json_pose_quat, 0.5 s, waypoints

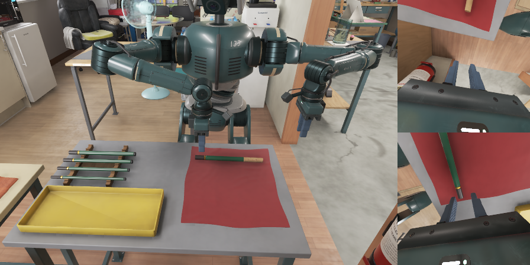R 353 -43 80, 0 1 -100, 100 1 0, 34. L 321 298 135, -1 0 -100, -100 0 1, 26. Base. Camera 1064 -5 595, -84 -6 -55, -7 100 0
{"right": {"position": [0.353, -0.043, 0.080], "rotation": [0.003, -0.703, -0.711, -0.001], "gripper": 0.034}, "left": {"position": [0.321, 0.298, 0.135], "rotation": [0.003, 0.708, -0.706, -0.004], "gripper": 0.026}, "base": [0.000, 0.000, 0.000]}

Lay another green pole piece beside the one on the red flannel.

{"right": {"position": [0.378, -0.225, 0.078], "rotation": [0.002, -0.700, -0.714, 0.001]}, "left": {"position": [0.321, 0.299, 0.135], "rotation": [0.002, 0.708, -0.706, -0.004]}}
